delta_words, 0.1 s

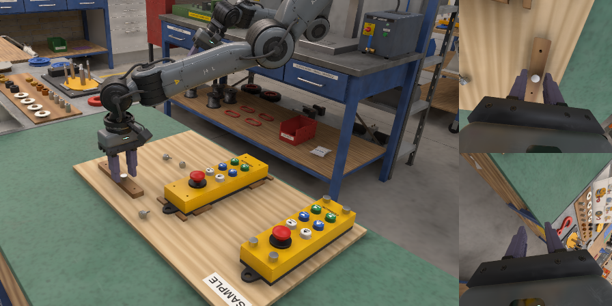R -110 381 1352, -53 84 -10, -80 -53 -26, 38. L -239 517 845, 0 100 0, -75 0 -66, 34. Base. Camera 565, 2 47 88, 100 -5 0

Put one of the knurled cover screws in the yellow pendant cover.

R right 0 L down 6 tipaway 0 close 34 B500500500
